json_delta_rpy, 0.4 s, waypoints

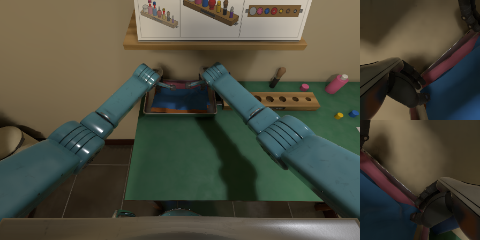R 677 -99 807, 16 0 -99, 99 -1 16, 19, tips 15 30 124, 21 64 125, 4 64 125. L 665 91 806, 14 0 -99, -99 1 -14, 20, tips 15 -29 124, 21 -64 125, 4 -64 125. Base. Head 0 57. Camera 134 0 1361, 54 0 -84, 0 -100 0

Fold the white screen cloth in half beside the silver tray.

{"right": {"position": {"x": 4.1, "y": 0.1, "z": 1.0}, "rotation": {"roll": 0.0, "pitch": -0.5, "yaw": 0.0}, "grip": 0.24, "thumb": {"thumb_x": 1.0, "thumb_y": -2.8, "thumb_z": 0.0}, "index": {"index_x": 0.0, "index_y": 1.1, "index_z": 0.0}, "middle": {"middle_x": 0.0, "middle_y": 1.1, "middle_z": 0.0}}, "left": {"position": {"x": 5.0, "y": 0.0, "z": 1.0}, "grip": 0.23, "thumb": {"thumb_x": 0.1, "thumb_y": 1.2, "thumb_z": 0.0}, "index": {"index_x": 0.0, "index_y": -1.1, "index_z": 0.0}, "middle": {"middle_x": 0.0, "middle_y": -1.1, "middle_z": 0.0}}, "base": {"forward": 0.0, "left": -0.1, "turn_left": 0.0}, "head": {"pan": 0.1, "tilt": 0.0}}
